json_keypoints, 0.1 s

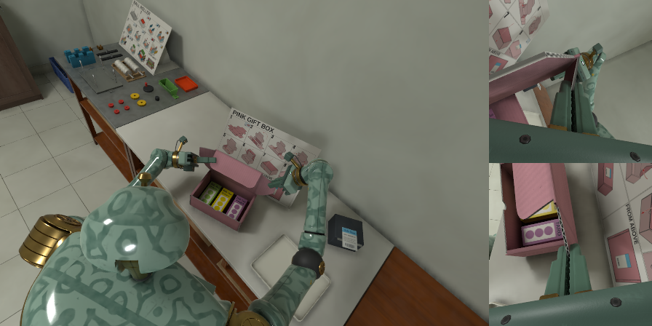R 623 -154 192, 1 60 -80, 100 -2 -1, 2. L 599 87 207, 30 -92 23, -59 1 81, 2. Base. Camera 9 -158 981, 63 13 -76, 39 -90 17
{"right": {"points": [622.0, -225.4, 288.2, 611.8, -153.4, 192.1, 633.9, -153.8, 192.0]}, "left": {"points": [562.4, 198.0, 179.2, 592.4, 87.3, 216.2, 605.5, 87.1, 198.4]}, "base": [0.0, 0.0, 0.000]}

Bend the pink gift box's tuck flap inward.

{"right": {"points": [622.1, -224.9, 287.8, 612.2, -152.9, 191.8, 632.2, -153.2, 191.6]}, "left": {"points": [566.3, 195.3, 174.1, 594.3, 85.2, 214.0, 607.2, 84.8, 198.8]}}
